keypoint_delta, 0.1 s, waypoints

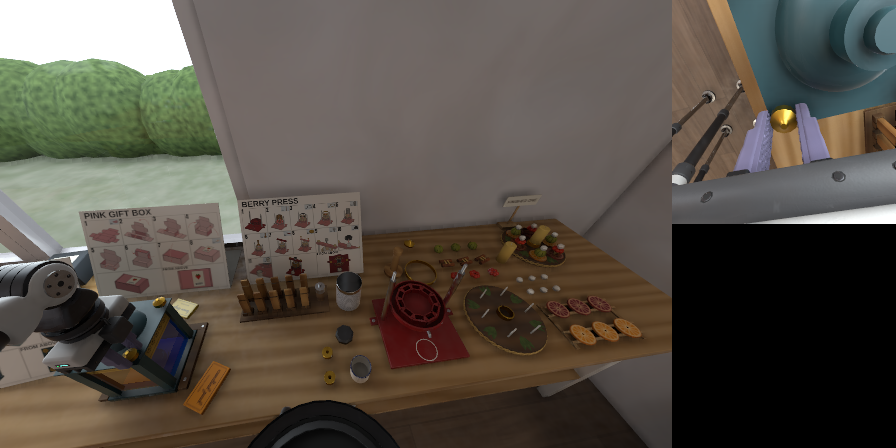R -412 481 184, 1 100 0, -9 0 100, 24. Base. Head -7 39. Camera 676, 0 63 78, 100 0 0

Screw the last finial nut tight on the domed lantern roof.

R501501499479500512516499490 B501500500 E499500
